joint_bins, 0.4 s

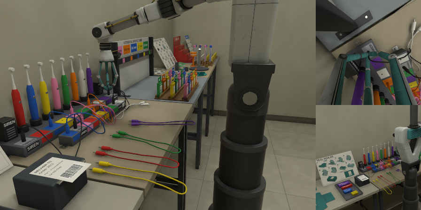R joints 81 44 -100 53 94 -71 -111, 668 -496 73, 1 0 -100, -49 87 -1, 1, tips 0 -6 199, 7 3 199, -7 2 199. Torso joints 438. Base. Camera 45 644 391, 28 -91 -31, -96 -29 -1

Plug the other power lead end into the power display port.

132 132 128 135 126 125 132 5 128 128 128 128 128 128 128 128 128 128 128 128 128
